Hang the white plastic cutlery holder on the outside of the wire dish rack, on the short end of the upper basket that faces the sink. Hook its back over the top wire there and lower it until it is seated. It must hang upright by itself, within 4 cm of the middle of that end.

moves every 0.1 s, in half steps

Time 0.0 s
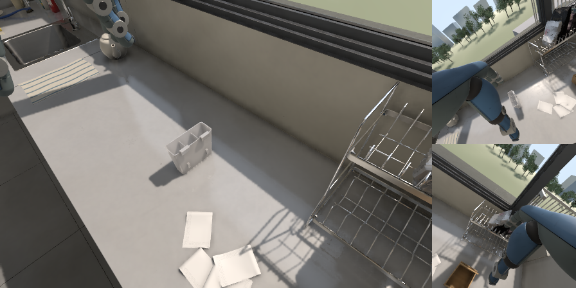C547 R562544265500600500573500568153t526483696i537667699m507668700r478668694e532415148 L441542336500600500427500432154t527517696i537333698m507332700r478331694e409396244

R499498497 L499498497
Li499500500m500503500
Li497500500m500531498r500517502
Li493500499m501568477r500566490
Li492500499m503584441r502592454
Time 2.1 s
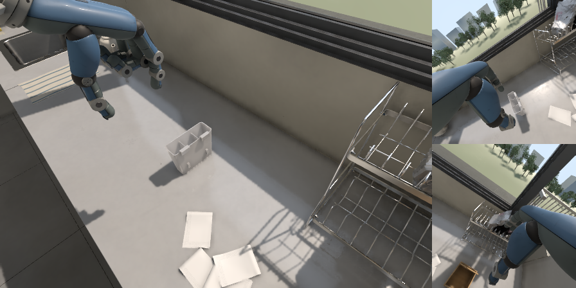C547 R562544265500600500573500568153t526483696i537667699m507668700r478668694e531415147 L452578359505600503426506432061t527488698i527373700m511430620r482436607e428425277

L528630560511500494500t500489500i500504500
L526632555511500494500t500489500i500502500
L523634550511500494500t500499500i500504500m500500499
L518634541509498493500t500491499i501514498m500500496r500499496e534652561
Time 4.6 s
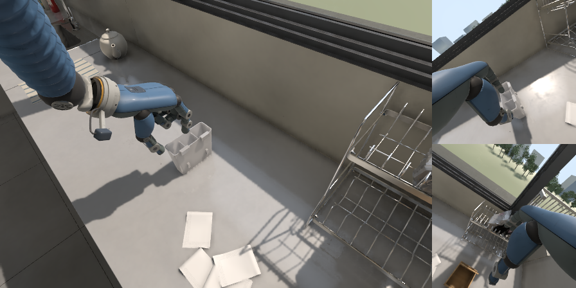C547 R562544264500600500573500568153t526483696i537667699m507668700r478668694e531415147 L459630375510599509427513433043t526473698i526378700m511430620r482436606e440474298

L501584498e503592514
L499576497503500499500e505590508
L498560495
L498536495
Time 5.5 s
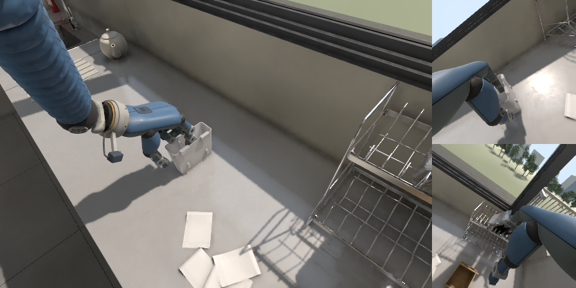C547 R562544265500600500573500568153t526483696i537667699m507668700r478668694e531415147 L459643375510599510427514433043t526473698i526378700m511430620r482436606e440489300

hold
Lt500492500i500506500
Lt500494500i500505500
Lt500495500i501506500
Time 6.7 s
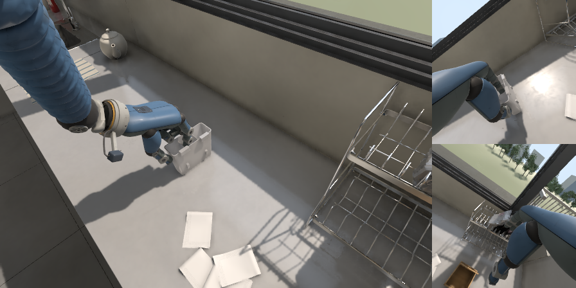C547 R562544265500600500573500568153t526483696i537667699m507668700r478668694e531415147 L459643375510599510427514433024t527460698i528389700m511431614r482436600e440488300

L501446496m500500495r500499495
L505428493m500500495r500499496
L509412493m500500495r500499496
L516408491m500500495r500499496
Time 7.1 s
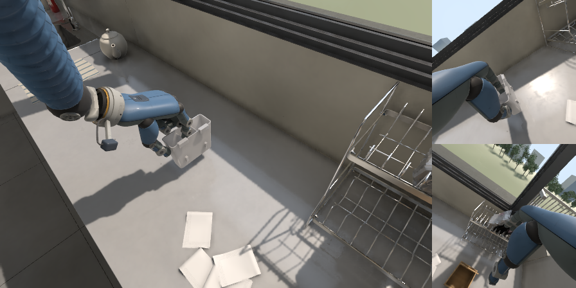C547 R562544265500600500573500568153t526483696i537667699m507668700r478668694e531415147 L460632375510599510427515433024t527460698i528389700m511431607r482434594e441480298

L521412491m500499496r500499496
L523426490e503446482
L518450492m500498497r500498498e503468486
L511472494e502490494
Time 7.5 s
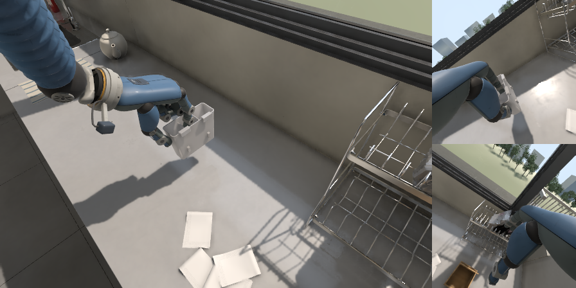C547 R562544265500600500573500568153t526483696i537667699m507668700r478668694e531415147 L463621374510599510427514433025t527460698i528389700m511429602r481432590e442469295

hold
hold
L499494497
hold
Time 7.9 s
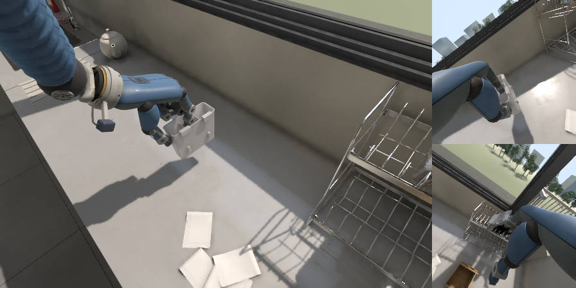C547 R562544265500600500573500568153t526483696i537667699m507668700r478668694e531415147 L463621374510599510427514433025t527460698i528389700m511429602r481432590e442468294

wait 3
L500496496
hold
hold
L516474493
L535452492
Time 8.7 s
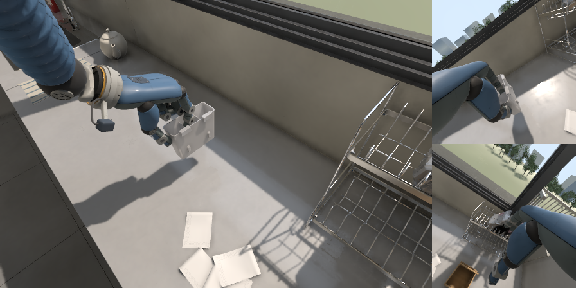C547 R562544265500600500573500568153t526483696i537667699m507668700r478668694e531415147 L464621373510599510427514433025t527460698i528389700m511429602r481432590e442468294

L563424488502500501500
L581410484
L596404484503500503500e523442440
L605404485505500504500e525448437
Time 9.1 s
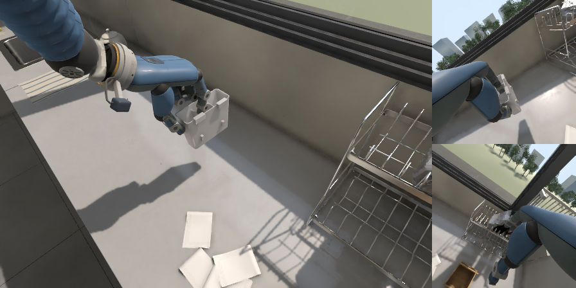C547 R562544265500600500573500568153t526483696i537667699m507668700r478668694e531415147 L475609372510599510427514433025t527460698i528389700m511429602r481432590e444457287

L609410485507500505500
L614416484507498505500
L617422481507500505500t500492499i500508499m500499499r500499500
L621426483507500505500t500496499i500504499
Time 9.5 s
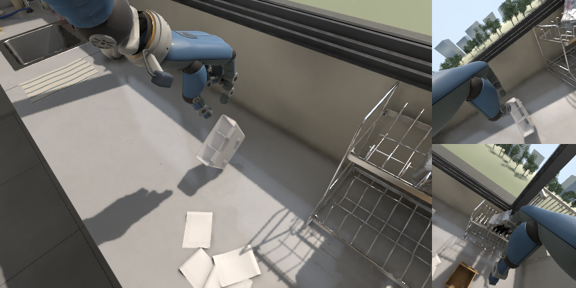C547 R562544264500600500573500568153t526483696i537667699m507668700r478668694e531415147 L495594370506599513427514433014t527453697i528397699m511428601r481431590e448449275

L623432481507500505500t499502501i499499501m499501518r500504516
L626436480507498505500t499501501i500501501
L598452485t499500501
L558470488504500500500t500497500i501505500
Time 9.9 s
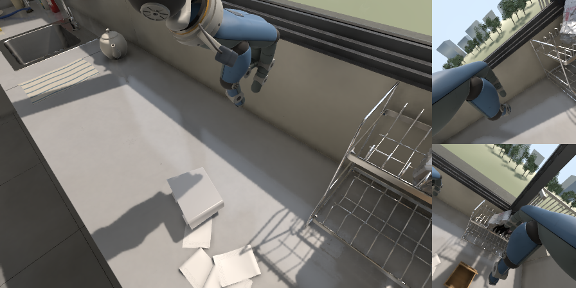C547 R562544264500600500573500568153t526483696i537667699m507668700r478668694e531415147 L512586368502599516428513432014t526453698i528397700m510430618r482436606e449445269

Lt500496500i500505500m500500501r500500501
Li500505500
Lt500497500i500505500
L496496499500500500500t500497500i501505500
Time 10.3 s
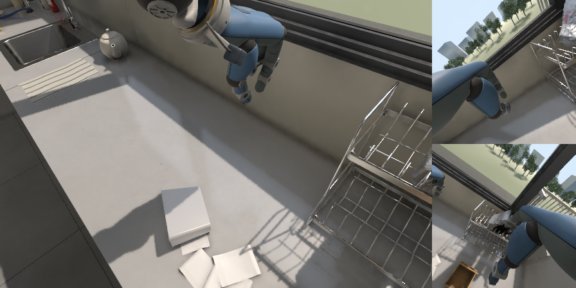C547 R562544264500600500573500568153t526483696i537667699m507668700r478668694e531415147 L515585367503598517427514433006t527449698i529404700m510430619r482436606e450445268

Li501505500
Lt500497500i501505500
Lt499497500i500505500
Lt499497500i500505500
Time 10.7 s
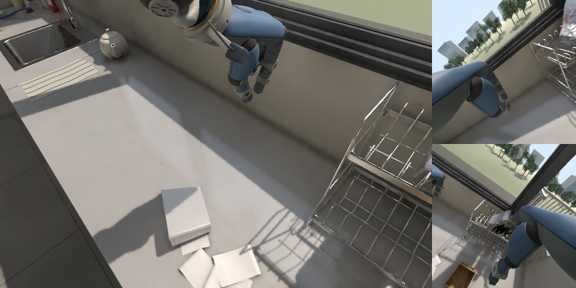C547 R562544264500600500573500568153t526483696i537667699m507668700r478668694e531415147 L515584367502598517428514432000t526445698i530410700m510430619r482436606e450445268

Lt500497500i501505500
Lt500497500i500505500
Lt500496501i500503500
L493500495t500502501i499492500
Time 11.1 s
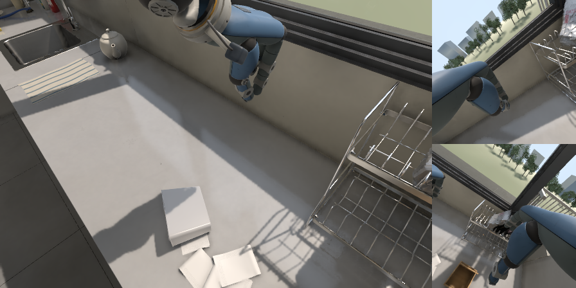C547 R562544264500600500573500568153t526483696i537667699m507668700r478668694e531415147 L515584367502598517428514432000t526441698i530415700m510430619r482436606e450445268

L475512486504508500500t500511500i498484499
L453524477510518497500t500520500i498483499e516526498
R497498497 L431536467515530495500t500525500i497477500e514530503
L420542462517538494500t500521500i498477500e501526526
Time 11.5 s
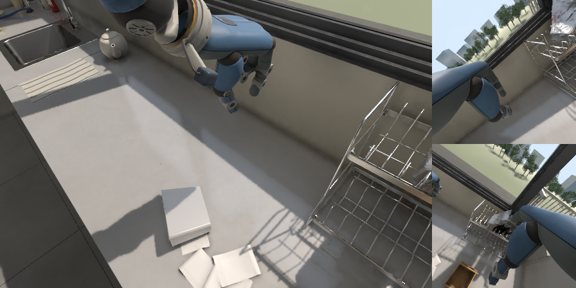C547 R562544264500600500573500568153t526483696i537667699m507668700r478668694e531415147 L509588364506597522421518441029t526465698i528390700m510430619r482436606e452447265

L416544461519542495500i498482500e483522554
L418544464521544495500e464516581
L423542466521544495500e447514602
L427542467519546495500e447522604
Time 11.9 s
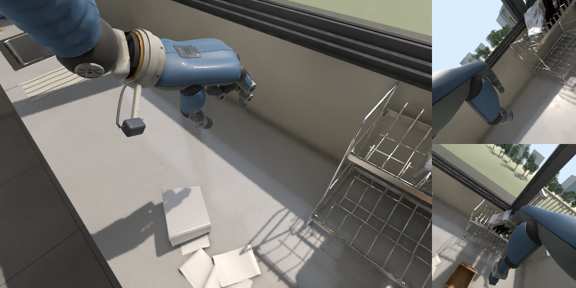C547 R562544264500600500573500568153t526483696i537667699m507668700r478668694e531415147 L497594360515593532411527465044t526473698i526377700m510430619r482436606e449448272

L432538469519546495500e457536593
L435536468517546494500
L436534471519546495500
L436536471519546496500
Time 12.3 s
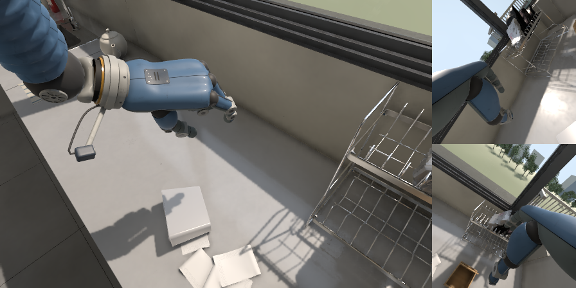C547 R562544264500600500573500568153t526483696i537667699m507668700r478668694e531415147 L487600356527588538406533492044t526473698i526377700m510430619r482436606e444453284

L437534473519546495500
L438534472519546495500
L437534473519544495500
L439532474519546495500
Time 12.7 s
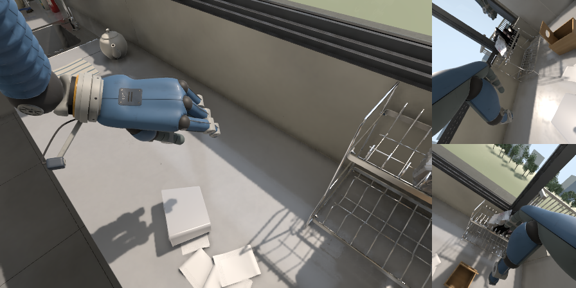C547 R562544264500600500573500568153t526483696i537667699m507668700r478668694e531415147 L478605352540583540408535519044t526473698i526377700m510430619r482436606e441463293

L441532475519546495500
L440532477521546495500
L440532477521546495500
L440532477521544495500
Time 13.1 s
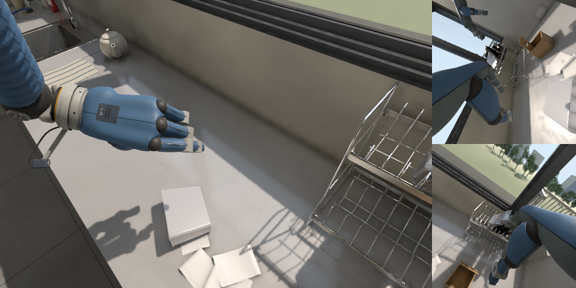C547 R562544264500600500573500568153t526483696i537667699m507668700r478668694e531415147 L470610349552577538418533546044t526473698i526377700m510430619r482436606e438474300

L440532477521544495500
L441532475522544493500
L438532476522546493500
L438534476522546493500e473574530
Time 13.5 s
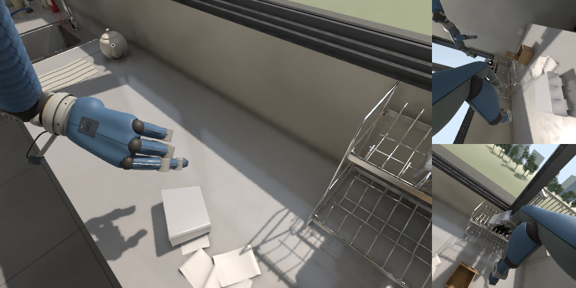C547 R562544265500600500573500568153t526483696i537667699m507668700r478668694e531415147 L461615345563570532433529568044t526473698i526377700m510430619r482436606e435485305

L438536476521546495500e456556541
L438538478521544495500e440538550
L440542479521544495500e435538550
L438546478521544495500e434540547
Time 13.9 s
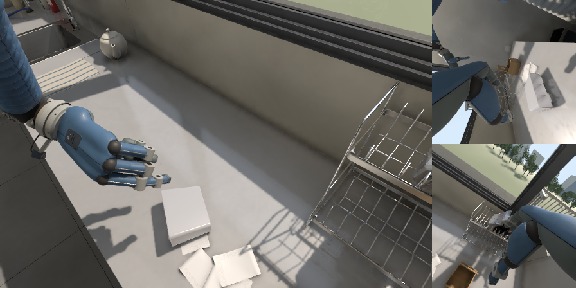C547 R562544265500600500573500568153t526483696i537667699m507668700r478668694e531415147 L452622341573564524453521586044t526473698i526377700m510430619r482436606e427493312

L440556477521546495500e451558532
L442566478521544495500e462574522
L446582479520544497500
L454600480520540497500
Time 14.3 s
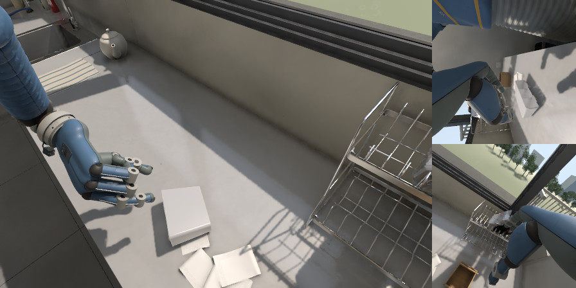C547 R562544264500600500573500568153t526483696i537667699m507668700r478668694e532415147 L444631338579560513474513596044t526473698i526377700m510430619r482436606e420503316

L470616484515528499500
L487622489
L500608494
L510584497
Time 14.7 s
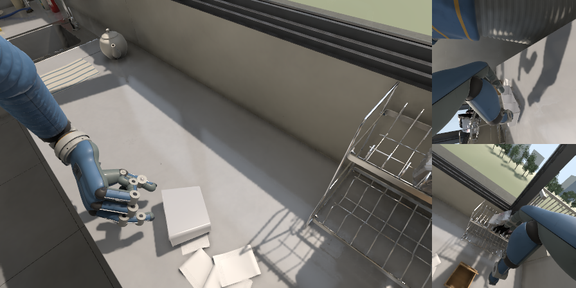C547 R562544265500600500573500568153t526483696i537667699m507668700r478668694e532415147 L441652336581558505488508599044t526473698i526377700m510430619r482436606e415521316

L509550499
hold
hold
hold
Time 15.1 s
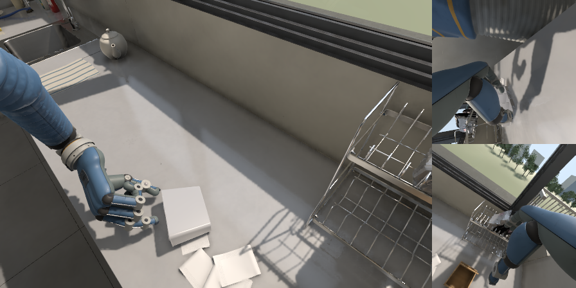C547 R562544264500600500573500568153t526483696i537667699m507668700r478668694e532415147 L442656336581559507487507599044t526473698i526377700m510430619r482436606e414527315

hold
hold
L512500502
L526504506
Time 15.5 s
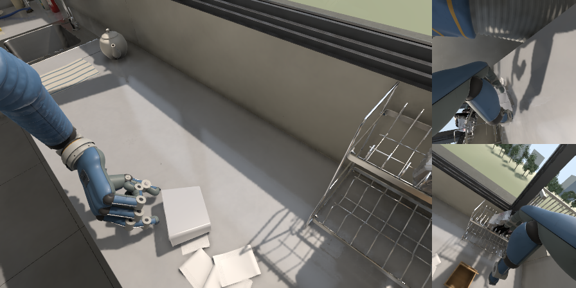C547 R562544265500600500573500568153t526483696i537667699m507668700r478668694e532415147 L443657337580559507486507599044t526473698i526377700m510430619r482436606e414526315

L537506510
L541508510503500499500
L543506510
L543504510
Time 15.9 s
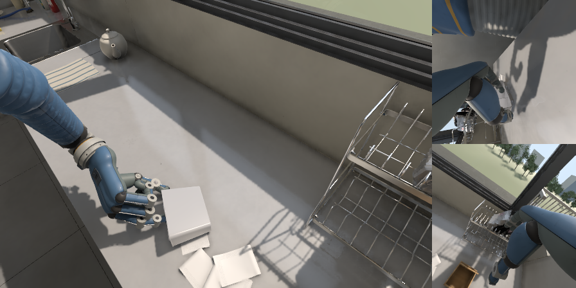C547 R562544265500600500573500568153t526483696i537667699m507668700r478668694e532415147 L450659339581559507487507599044t526473698i526377700m510430619r482436606e414528314

L541502510
L536500507
L525498503
hold
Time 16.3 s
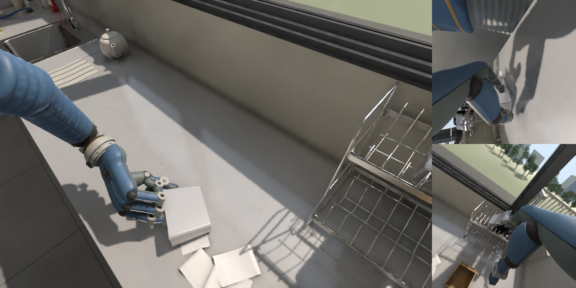C547 R562544265500600500573500568153t526483696i537667699m507668700r478668694e531415147 L455659340581559507487506599044t526473698i526377700m510430619r482436606e415530313

hold
hold
hold
Lt500492500i500505500
hold
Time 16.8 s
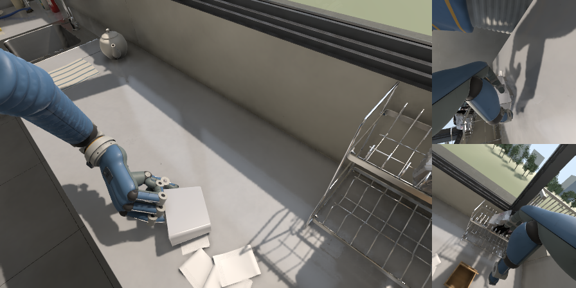C547 R562544265500600500573500568153t526483696i537667699m507668700r478668694e531415147 L455659341581558508486506599039t526469698i527379700m510430619r482436606e415529313

Lt500492500i500505500
Lt500493500i500505500
Lt500494500i500505500
Lt500499500i500505500
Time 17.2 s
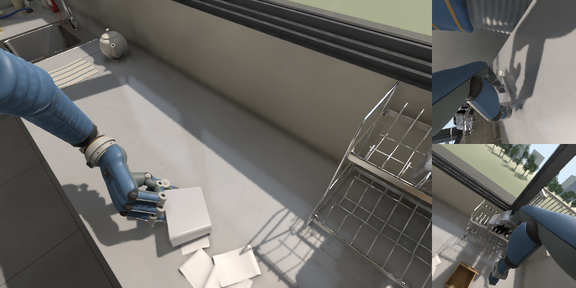C547 R562544265500600500573500568153t526483696i537667699m507668700r478668694e531415147 L455659341581558508486506599028t526461698i527385700m510430619r482436606e415529313

Li500505500
Li500505500
Li500505500
Li500506500
Lt500496499i500503499r500500499
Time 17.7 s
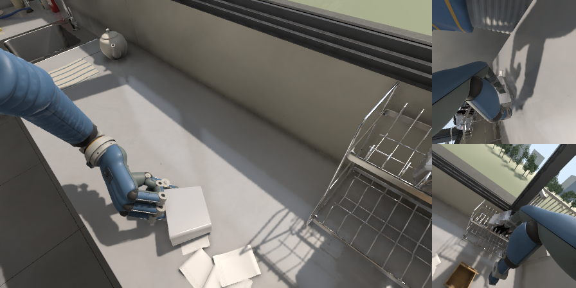C547 R562544264500600500573500568153t526483696i537667699m507668700r478668694e531415147 L455659341581558508486506599027t526463698i527390700m510430619r482436606e415529313

Lt501492499i501505499m500500496r500499496
Lt501490498i501506498m500501495r500500495
Lm500501495r500500495
L493484495i501507499m500500495r500500495
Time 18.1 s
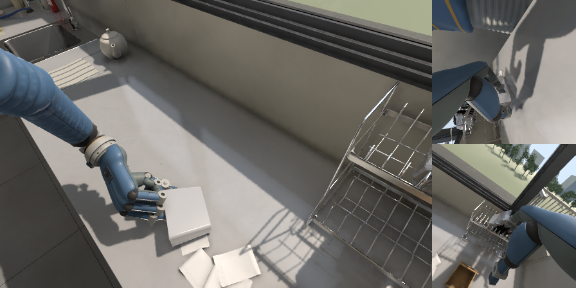C547 R562544265500600500573500568153t526483696i537667699m507668700r478668694e531415147 L455659341581558508486506599025t527461698i528390700m511431614r482435601e415529313

L484462492m500500495r500499495
L474446490497496501500m500500495r500499496
L471440487488488504500m500500495r500499496
L473446485476480506500m500500495r500499496
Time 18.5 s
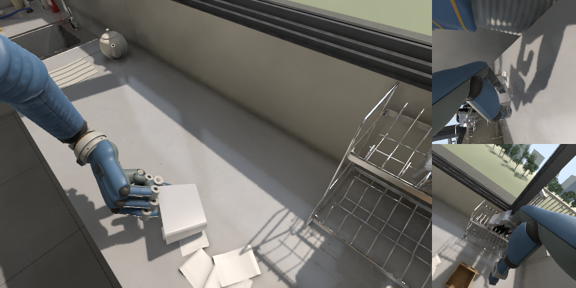C547 R562544264500600500573500568153t526483696i537667699m507668700r478668694e531415147 L451652340580560509482508598025t527460698i528390700m511430607r481434595e417523314

L479454488469474507500m500500495r500499496
L484462492465470508500
L486468492462468509500m500498497r500498498
L488470493462468509500
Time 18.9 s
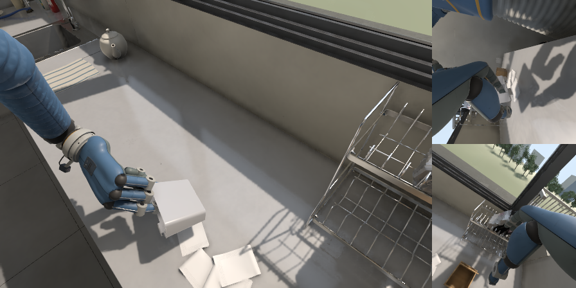C547 R562544265500600500573500568153t526483696i537667699m507668700r478668694e532415147 L448647339574566511465525590025t527460698i528390700m511429602r481432591e416517316

L488474493462468509500
L488474491463468507500
L490474492463466507500
L488476491463466507500
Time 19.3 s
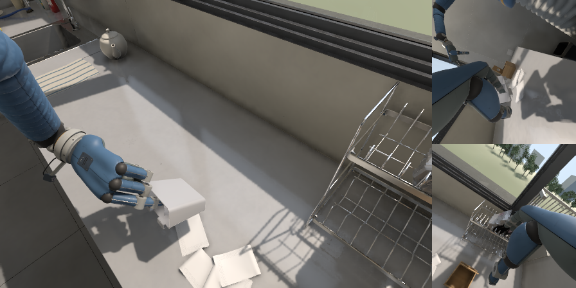C547 R562544265500600500573500568153t526483696i537667699m507668700r478668694e532415147 L446644338569572510447540575026t527460698i528390700m511428601r481431591e413514319

L491476490465468508500
L493476491465468508500
L495478490465468508500
L496480488462468509500
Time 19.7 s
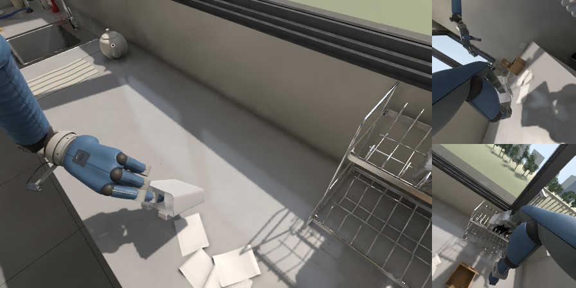C547 R562544265500600500573500568153t526483696i537667699m507668700r478668694e532415147 L445641337563577508433550555026t527460698i528390700m511428601r481431591e411510321

L498480484462468509500
L500480483464468510500
L500482483465468508500
L502482484465468508500
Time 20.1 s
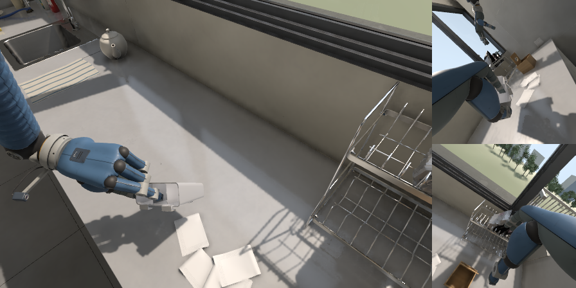C547 R562544264500600500573500568153t526483696i537667699m507668700r478668694e532415147 L445639334558581503422555531026t527460698i528390700m511428601r481431591e409505322

L502484484465466508500
L503486482464466510500
L504486480464466510500
L505488481464468510500
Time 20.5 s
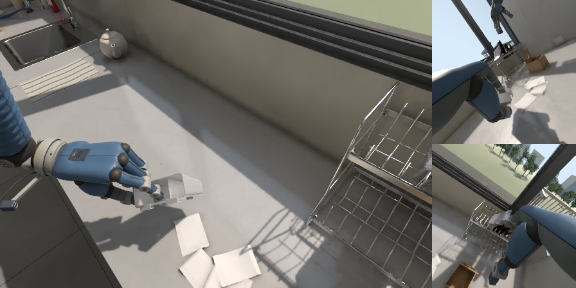C547 R562544265500600500573500568153t526483696i537667699m507668700r478668694e532415147 L445638332554584496416554504026t527460698i528390700m511428601r481431591e408501323

L506488479464468510500
L507488481464468510500
L507490481464468510500
L507490481464468510500
